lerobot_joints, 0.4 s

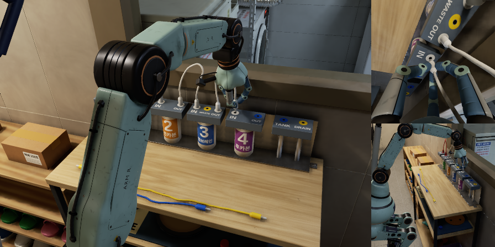R joints 13 12 77 2 61 -13, 580 -123 193, 27 -9 -96, 96 2 27, 9, tips 0 -12 145, 11 6 145, -11 7 145. Torso joints 53. Base. Camera -277 -303 718, 76 31 -57, 34 -94 -5
{"j1.pos": 12.7, "j2.pos": 12.3, "j3.pos": 77.1, "j4.pos": 1.7, "j5.pos": 60.7, "j6.pos": -12.9, "grip.pos": 7, "thumb_x.pos": 0.0, "thumb_y.pos": -12.4, "thumb_z.pos": 145.0, "index_x.pos": 11.4, "index_y.pos": 6.2, "index_z.pos": 144.8, "middle_x.pos": -10.7, "middle_y.pos": 6.8, "middle_z.pos": 144.8, "t1.pos": 53.0, "forward.pos": 0.0, "left.pos": 0.0, "turn_left.pos": 0.0}

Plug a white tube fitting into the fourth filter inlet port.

{"j1.pos": 12.5, "j2.pos": 12.4, "j3.pos": 78.4, "j4.pos": 1.5, "j5.pos": 59.2, "j6.pos": -12.7, "grip.pos": 0, "thumb_x.pos": 0.0, "thumb_y.pos": 2.4, "thumb_z.pos": 136.8, "index_x.pos": -8.1, "index_y.pos": -4.3, "index_z.pos": 131.9, "middle_x.pos": 8.9, "middle_y.pos": -3.9, "middle_z.pos": 131.8, "t1.pos": 53.0, "forward.pos": -0.1, "left.pos": 0.1, "turn_left.pos": 0.0}
